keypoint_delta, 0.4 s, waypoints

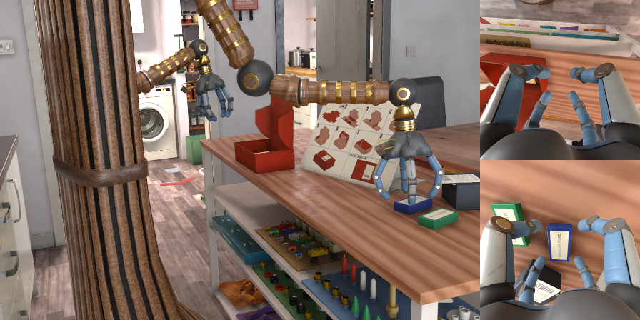R 454 461 1383, 7 100 -6, 18 4 98, 102, tips 0 -61 178, 60 0 179, 0 61 179, -61 0 179. L -105 332 2124, 24 97 -5, -89 24 38, 60, tips 0 40 179, 40 0 179, 0 -39 179, -39 0 179. Base. Camera 512, -1 24 97, 100 5 0

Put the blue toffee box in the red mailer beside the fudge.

R502529500505500511502497493t500504500i493500499m500493499r507500499 L500500500501500499500500499t500500500i500500500m500500500r500500500 B500500500
